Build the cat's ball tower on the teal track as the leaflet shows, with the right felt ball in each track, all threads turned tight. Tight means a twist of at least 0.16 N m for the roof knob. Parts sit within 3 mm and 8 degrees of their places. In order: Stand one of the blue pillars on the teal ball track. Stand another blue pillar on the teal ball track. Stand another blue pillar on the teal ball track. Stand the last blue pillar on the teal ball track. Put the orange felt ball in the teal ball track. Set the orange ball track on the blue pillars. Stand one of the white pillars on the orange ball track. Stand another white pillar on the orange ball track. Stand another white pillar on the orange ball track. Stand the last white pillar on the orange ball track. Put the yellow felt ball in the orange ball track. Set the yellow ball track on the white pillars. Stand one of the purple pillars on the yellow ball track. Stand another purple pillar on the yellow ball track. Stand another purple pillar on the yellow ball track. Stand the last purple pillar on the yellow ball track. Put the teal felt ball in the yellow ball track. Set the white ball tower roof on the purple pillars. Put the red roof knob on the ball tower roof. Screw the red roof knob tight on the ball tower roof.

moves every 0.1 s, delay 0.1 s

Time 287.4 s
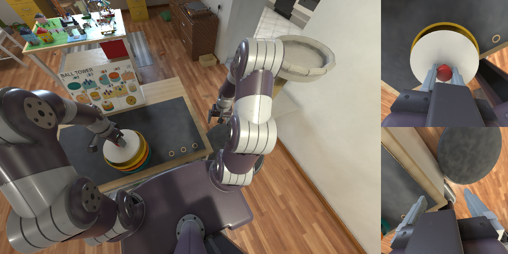C560 R539665353500600500600500493094e537548319 L414654316500600500591500458036e432543275

L500500499501520500500
L500500498500520500500
L500500499500519500500
L500500499500519500500
L499500499500519499500
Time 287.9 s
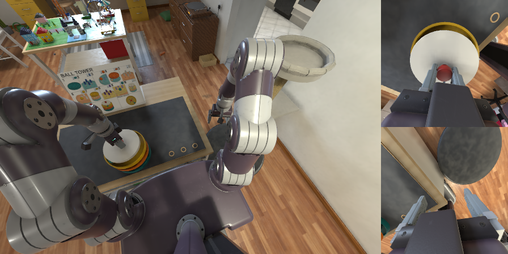C560 R539665353500600500600500493094e537548319 L414654316499600500570500428036e432543275

L499500499500519499500
L500500499500520500500
L500500499500520500500
L500500499500519500500
L500500499501519500500
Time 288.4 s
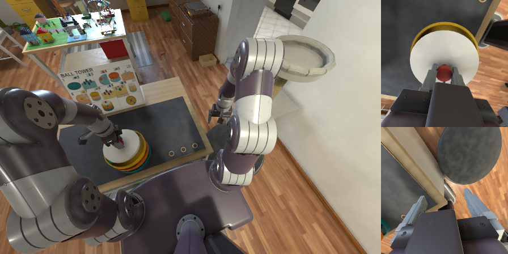C560 R539665353500600500600500493094e537548319 L414654316500600500540500408036e432543275

L499500499501520500500
L499500499500519500500
L499501499500514500500
L500501499501510500500
L500499499500498500500
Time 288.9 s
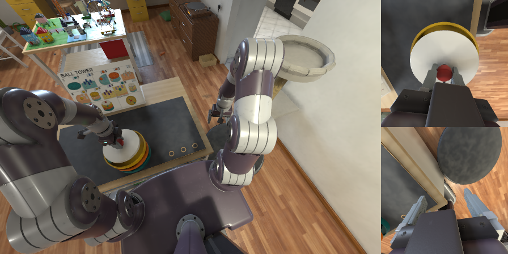C560 R539665353500600500600500493094e537548319 L414653316500600500511500401036e431543275

hold
hold
hold
hold
L499500499501504500500
L499501499501507500500
